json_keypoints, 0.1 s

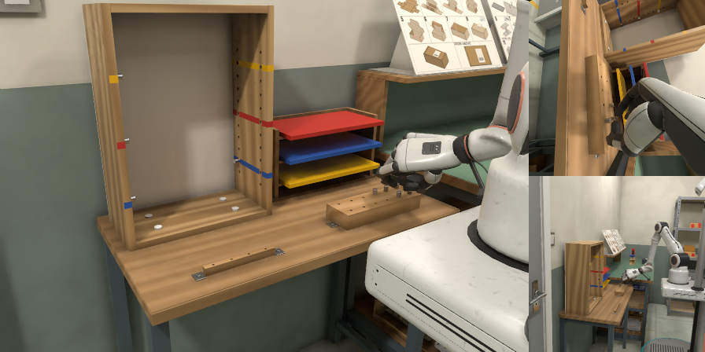R 533 -278 65, 60 -27 -75, 62 75 23, 3, tips 24 49 155, 25 84 156, 9 62 106, -14 57 94, -31 56 85. Base. Camera -181 561 480, 80 -49 -35, -52 -85 0
{"arm": {"points": [461.0, -246.3, 155.8, 525.8, -287.0, 62.7, 540.1, -269.8, 68.0], "thumb": [24.4, 48.7, 154.7], "index": [25.3, 84.5, 156.3], "middle": [9.2, 61.6, 105.9], "ring": [-13.7, 56.9, 94.2], "little": [-30.6, 55.5, 84.7]}, "base": [0.0, 0.0, 0.000]}

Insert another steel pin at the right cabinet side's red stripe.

{"arm": {"points": [459.3, -247.5, 148.0, 524.2, -288.2, 55.0, 538.5, -271.0, 60.2], "thumb": [24.3, 48.8, 154.7], "index": [24.9, 84.6, 156.3], "middle": [9.1, 61.6, 106.0], "ring": [-13.7, 56.9, 94.3], "little": [-30.3, 55.5, 84.7]}, "base": [0.0, -0.1, 0.000]}
